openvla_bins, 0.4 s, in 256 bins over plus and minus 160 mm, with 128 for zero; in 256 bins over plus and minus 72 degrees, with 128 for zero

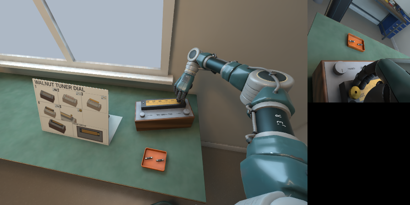R 161 -21 673, -1 68 74, -59 59 -55, 28, tips 15 25 124, 24 68 126, 6 68 125, -10 40 66, -21 39 59. Base. Camera 1431, 0 -68 -73

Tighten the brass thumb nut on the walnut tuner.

127 128 127 128 103 100 52 128 127 128 128 129 128 128 124 128 128 128 128 128 128 128 128 128 128
